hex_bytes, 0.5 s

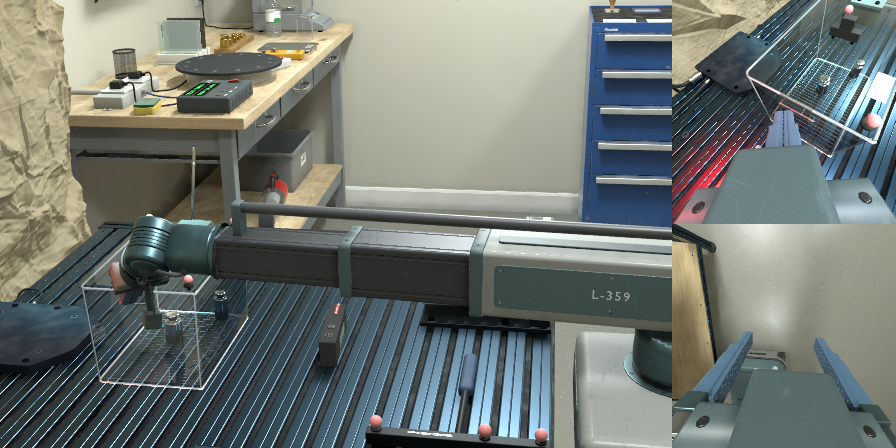R 890 726 1714, 0 100 0, 98 0 -21, 80. L -349 638 1415, -34 63 70, 90 0 44, 0. Camera 821, -1 35 94, 100 4 0

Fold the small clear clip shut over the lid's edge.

8007FF80080080080000073371C6238BC8BB7879FF
